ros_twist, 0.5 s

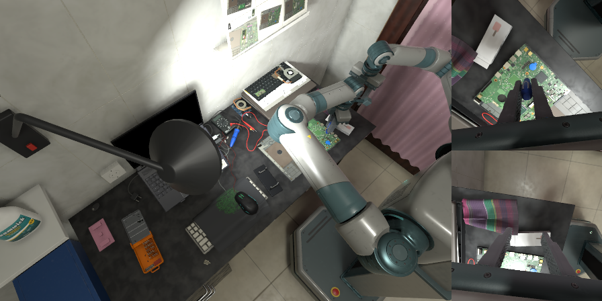R 497 -347 148, 0 0 -100, -100 1 0, 60. L 473 -161 115, 0 0 -100, -78 63 0, 19. Base. Camera 252 577 1131, 39 -27 -88, -65 -76 -5

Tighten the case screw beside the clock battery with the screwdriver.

right_twist: {linear: {x: 0.000, y: 0.000, z: 0.000}, angular: {x: 0.00, y: 0.00, z: 0.00}}
right_gripper: {position: 0.060}
left_twist: {linear: {x: 0.006, y: 0.001, z: 0.000}, angular: {x: 0.01, y: -0.01, z: 2.13}}
left_gripper: {position: 0.000}
cmd_vel: {linear: {x: 0.000, y: 0.000}, angular: {z: 0.000}}
